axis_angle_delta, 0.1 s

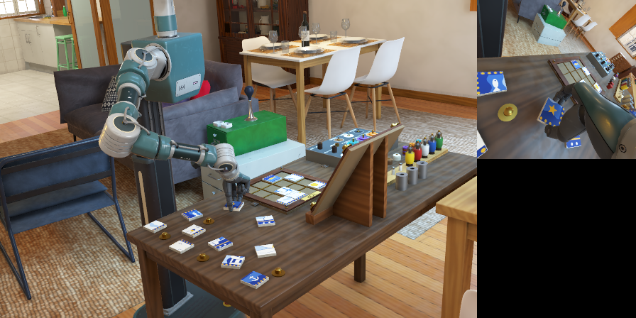R 356 -105 842, 0 -1 -100, -30 95 -1, 50, tips 15 15 124, 23 80 125, 7 80 125, -10 41 57, -22 40 52. Base. Camera 1354 -1438 1605, -55 76 -34, 82 56 -7

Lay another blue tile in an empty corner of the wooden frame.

position: -1.3 3.4 0.0; rotation: 0.03 0.00 -1.00 19.0; gripper: 3.6; thumb: 0.1 1.5 -0.2; index: -0.1 -0.8 -0.1; middle: 0.0 -0.7 -0.1; ring: 0.0 0.0 0.0; little: 0.0 0.0 0.0
base: 0.0 0.0 0.0
